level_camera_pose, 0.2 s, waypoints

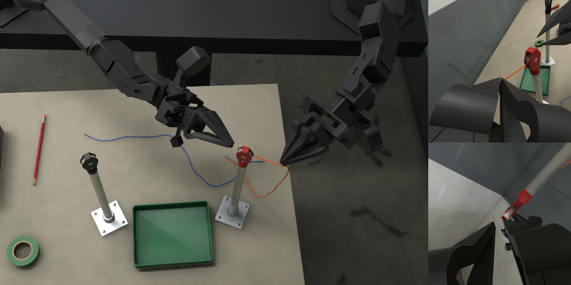R 59 870 440, 80 -12 -59, 43 80 41, 12. L 159 868 404, -65 45 -61, -28 61 74, 1. Camera 1178, 4 89 45, 100 -4 0
R515717360580488441543580541012 L540717351435545439472561574001

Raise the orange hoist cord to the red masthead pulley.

R515717360580488441543580542012 L541717351434544439473562574001
